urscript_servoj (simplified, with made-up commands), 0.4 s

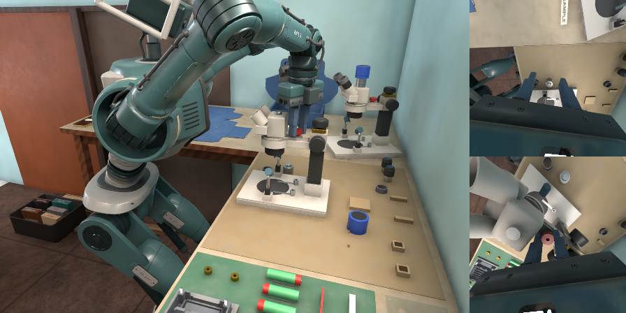R joints 136 22 -119 102 132 -75 114, 403 -67 193, -1 1 -100, 77 64 0, 23. L joints 116 42 -96 106 112 -96 -54, 417 165 191, 0 0 -100, 88 -47 0, 46. Torso joints 263. Base. Camera 325 -852 472, -9 91 -41, 100 10 -1
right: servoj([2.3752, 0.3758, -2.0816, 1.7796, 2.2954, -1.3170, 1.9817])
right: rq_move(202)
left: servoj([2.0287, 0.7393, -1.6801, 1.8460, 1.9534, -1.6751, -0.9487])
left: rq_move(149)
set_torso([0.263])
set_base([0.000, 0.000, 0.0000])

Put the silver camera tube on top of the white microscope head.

right: servoj([2.3786, 0.3683, -2.0898, 1.7712, 2.3044, -1.3210, 2.0255])
right: rq_move(254)
left: servoj([2.0286, 0.7390, -1.6804, 1.8452, 1.9532, -1.6750, -0.9492])
set_base([0.000, 0.000, 0.0002])
